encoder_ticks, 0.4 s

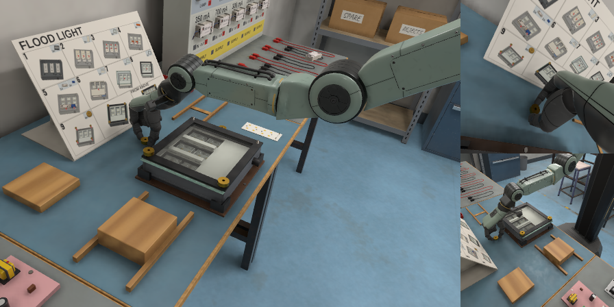R joints -7 43 41 -10 -49 17, 842 92 13, 0 0 -100, 100 -9 0, 12, tips 19 35 148, 21 79 149, 9 53 76, -14 51 68. Torso joints 631. Base. Camera 219 690 576, 42 -71 -57, -81 -58 13
1963,2542,2520,1934,1489,2238,12,19,35,148,21,79,149,9,53,76,-14,51,68,631,0,0,2048

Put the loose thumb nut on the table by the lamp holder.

1962,2534,2565,1938,1453,2231,13,19,35,148,20,79,149,9,53,76,-14,51,68,631,0,0,2048
